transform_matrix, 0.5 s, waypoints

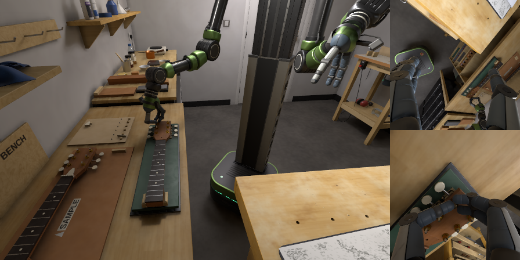R 585 -310 53, -14 0 -99, -99 -4 14, 0, tips 0 -10 129, 12 5 128, -12 10 130. L 440 323 348, 27 -9 -96, 91 -31 29, 126, tips 0 75 145, 12 -74 147, -12 -74 147. Base. Camera 1137 335 557, -67 -49 -56, -58 81 -2
right matrix: 0.040 -0.989 -0.143 0.585 -0.999 -0.040 -0.003 -0.310 -0.003 0.143 -0.990 0.053; gripper: 0.000; thumb: 0.000 -0.010 0.129; index: 0.012 0.005 0.128; middle: -0.012 0.010 0.130
left matrix: 0.320 0.907 0.273 0.440 0.947 -0.305 -0.094 0.323 -0.002 0.289 -0.957 0.348; gripper: 0.126; thumb: 0.000 0.075 0.145; index: 0.012 -0.074 0.147; middle: -0.012 -0.074 0.147
base: 0.000 0.000 0.000

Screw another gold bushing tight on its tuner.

right matrix: 0.923 -0.381 -0.055 0.591 -0.385 -0.914 -0.131 -0.307 0.000 0.142 -0.990 0.053; gripper: 0.009; thumb: 0.000 -0.015 0.129; index: 0.012 0.009 0.128; middle: -0.012 0.014 0.130
left matrix: 0.320 0.908 0.272 0.440 0.948 -0.305 -0.094 0.323 -0.003 0.288 -0.958 0.348
